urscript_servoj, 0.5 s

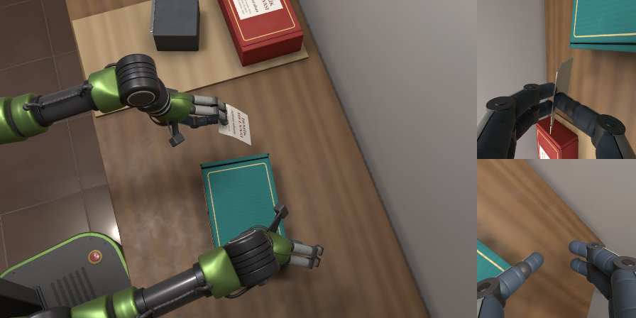R joints 4 9 88 17 -81 41, 647 -261 151, 67 -26 -70, 35 -72 60, 30, tips 0 -24 145, 12 23 146, -12 23 147. L joints -14 6 95 2 -87 -7, 620 66 181, 75 -30 -59, -55 21 -81, 0, tips 0 5 144, 12 -8 146, -12 -8 146. Torso joints 817. Base. Camera 433 -381 1208, 16 31 -94, 89 -46 0
servoj([0.0749, 0.1604, 1.5344, 0.2932, -1.4174, 0.7190]) # right
rq_move(195) # right
set_thumb([0.000, -0.024, 0.145]) # right
set_index([0.012, 0.023, 0.146]) # right
set_middle([-0.012, 0.023, 0.147]) # right
servoj([-0.2488, 0.1060, 1.6596, 0.0335, -1.5192, -0.1207]) # left
rq_move(255) # left
set_thumb([0.000, 0.005, 0.144]) # left
set_index([0.012, -0.008, 0.146]) # left
set_middle([-0.012, -0.008, 0.146]) # left
set_torso([0.817])
set_base([0.000, 0.000, 0.0000])

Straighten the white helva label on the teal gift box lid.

servoj([0.0158, 0.2638, 1.4562, 0.4394, -1.4441, 1.2692]) # right
rq_move(194) # right
set_thumb([0.000, -0.024, 0.146]) # right
set_middle([-0.012, 0.022, 0.147]) # right
servoj([-0.4580, 0.0811, 1.6616, -0.0443, -1.4593, 0.1116]) # left
set_thumb([0.000, -0.003, 0.141]) # left
set_index([0.012, 0.000, 0.142]) # left
set_middle([-0.012, 0.000, 0.142]) # left
set_base([0.000, 0.000, 0.0001])
